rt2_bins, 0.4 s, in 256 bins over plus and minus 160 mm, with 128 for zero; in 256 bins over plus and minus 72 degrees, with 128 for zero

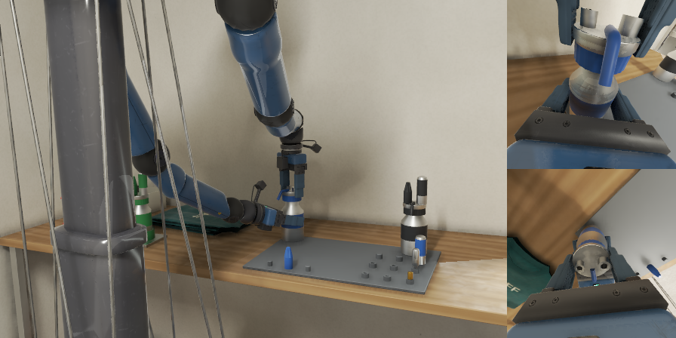R 657 -15 1002, 0 0 -100, -46 -89 0, 62. L 657 -15 915, 83 -49 -26, -51 -86 0, 71. Base. Camera -775 -730 1338, 85 51 -16, 51 -86 -3

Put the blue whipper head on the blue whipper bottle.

0 128 128 126 128 128 117 116 128 128 128 128 128 128 93 128 128 128
